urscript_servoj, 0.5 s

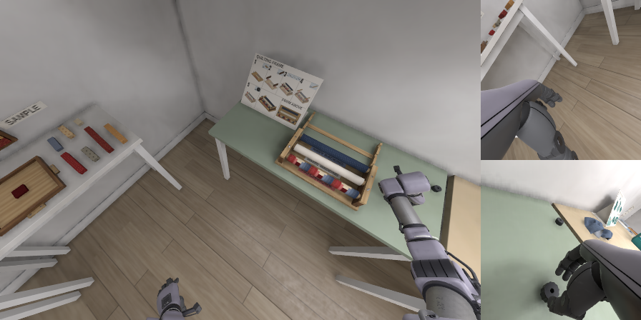R joints 0 51 64 15 -73 95, 316 -769 847, 0 0 -100, -25 -97 0, 35, tips 15 21 124, 23 72 125, 5 72 125, -11 40 66, -27 38 59. L joints -57 17 129 163 58 -134, 84 265 753, -25 5 -97, -87 -45 20, 96, tips 15 12 123, 26 -105 124, 5 -106 125, -16 -106 122, -40 -102 103. Torso joints 503. Base. Camera 224 -10 1597, 47 -7 -88, -16 -99 0
servoj([-0.0074, 0.8891, 1.1251, 0.2694, -1.2821, 1.6633]) # right
rq_move(161) # right
set_thumb([0.015, 0.021, 0.124]) # right
set_index([0.023, 0.072, 0.125]) # right
set_middle([0.005, 0.072, 0.125]) # right
set_ring([-0.011, 0.040, 0.066]) # right
set_little([-0.027, 0.038, 0.059]) # right
servoj([-0.9994, 0.2958, 2.2476, 2.8532, 1.0080, -2.3321]) # left
rq_move(0) # left
set_thumb([0.015, 0.012, 0.123]) # left
set_index([0.026, -0.105, 0.124]) # left
set_middle([0.005, -0.106, 0.125]) # left
set_ring([-0.016, -0.106, 0.122]) # left
set_little([-0.040, -0.102, 0.103]) # left
set_torso([0.503])
set_base([0.000, 0.000, 0.0000])

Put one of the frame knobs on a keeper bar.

servoj([0.0366, 0.8466, 1.0536, 0.2228, -1.2548, 1.6438]) # right
rq_move(132) # right
set_thumb([0.015, 0.016, 0.124]) # right
set_index([0.024, 0.078, 0.125]) # right
set_middle([0.005, 0.078, 0.125]) # right
set_ring([-0.012, 0.040, 0.065]) # right
set_base([0.000, 0.000, -0.0001])
